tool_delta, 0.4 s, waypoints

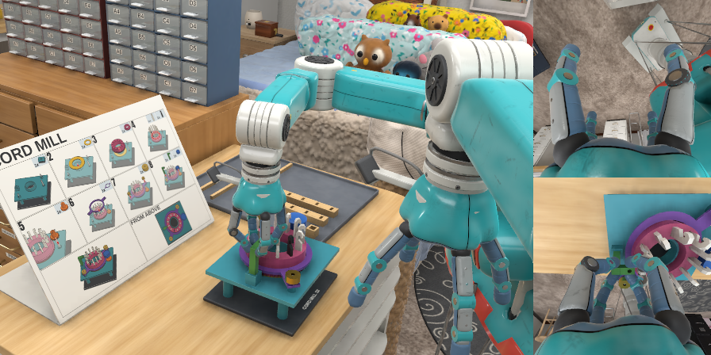R 12 513 786, 0 100 0, 96 0 28, 15, tips 0 -14 123, 14 0 123, 0 15 123, -15 0 122. L 177 335 438, 0 100 0, -9 0 100, 126, tips 0 73 123, 73 0 123, 0 -73 123, -73 0 123. Base. Camera 1380, 2 44 90, 100 -5 0

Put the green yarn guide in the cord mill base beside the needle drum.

R500500500500500500509t500496500i504500500m500504500r496500500 B500500500
